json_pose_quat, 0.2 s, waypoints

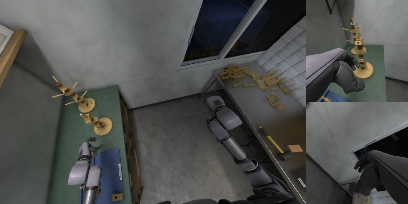R 418 -435 370, 19 -39 -90, 98 6 18, 43, tips 15 18 124, 23 76 125, 5 76 125, -11 40 66, -27 38 59. L 356 339 248, 33 -31 -89, -77 -64 -6, 43, tips 15 -18 124, 23 -75 125, 5 -76 125, -11 -40 66, -27 -38 59. Base. Camera 221 -13 985, 43 -9 -90, -21 -98 0
{"right": {"position": [0.418, -0.435, 0.370], "rotation": [0.206, 0.680, 0.699, -0.075], "gripper": 0.043, "thumb": [0.015, 0.018, 0.124], "index": [0.023, 0.076, 0.125], "middle": [0.005, 0.076, 0.125], "ring": [-0.011, 0.040, 0.066], "little": [-0.027, 0.038, 0.059]}, "left": {"position": [0.356, 0.339, 0.248], "rotation": [0.070, 0.878, -0.419, 0.221], "gripper": 0.043, "thumb": [0.015, -0.018, 0.124], "index": [0.023, -0.075, 0.125], "middle": [0.005, -0.076, 0.125], "ring": [-0.011, -0.040, 0.066], "little": [-0.027, -0.038, 0.059]}, "base": [0.000, 0.000, 0.000]}

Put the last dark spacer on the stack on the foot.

{"right": {"rotation": [0.199, 0.680, 0.702, -0.073], "ring": [-0.011, 0.041, 0.065]}, "left": {"position": [0.339, 0.333, 0.233], "rotation": [0.099, 0.842, -0.492, 0.198], "thumb": [0.014, -0.017, 0.124], "index": [0.023, -0.076, 0.125]}}
